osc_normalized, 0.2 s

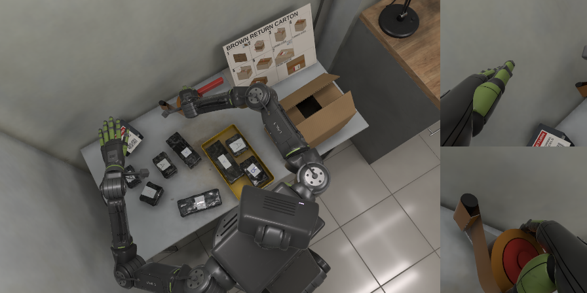R 646 -179 107, 0 1 -100, 89 -46 0, 96, tips 16 -3 125, 21 112 119, 4 113 121, -13 111 120, -28 107 100. L 610 133 308, 40 -24 -89, -77 44 -46, 28, tips 56 -104 75, 26 -140 101, 5 -154 102, -18 -145 97, -40 -123 86. Base. Camera 52 68 1482, 25 -15 -96, -69 -72 -6

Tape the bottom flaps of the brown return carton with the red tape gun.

[-0.018, 0.012, 0.057, 0.000, -0.012, -0.001, -0.77, 0.000, 0.000, 0.000, 0.000, 0.000, 0.000, 0.000, 0.000, 0.000, 0.000, 0.000, 0.000, 0.000, 0.000, 0.000, 0.003, 0.000, -0.002, 0.000, 0.000, 0.000, 0.41, 0.000, 0.000, 0.000, 0.000, 0.000, 0.000, 0.000, 0.000, 0.000, 0.000, 0.000, 0.000, 0.000, 0.000, 0.000, 0.000, 0.000, 0.000]
